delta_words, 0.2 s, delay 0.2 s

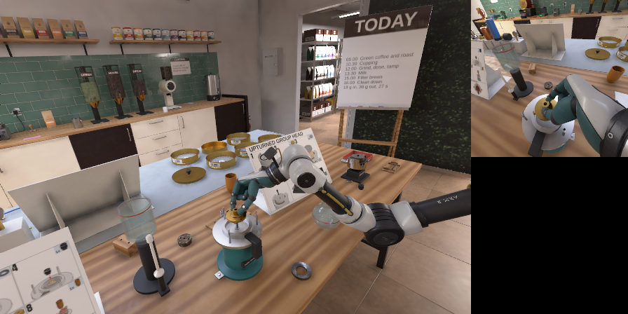R -24 382 543, -49 75 -44, -69 -3 73, 5, tips 15 32 124, 16 59 125, 6 45 63, -10 43 56, -22 42 51. Base. Camera 1380, -3 37 93, 100 7 0

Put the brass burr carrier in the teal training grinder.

R left 1 down 10 near 1 tipaway 0 close 5t502514496i502488496m500500500r500499500l500500500 B500500500
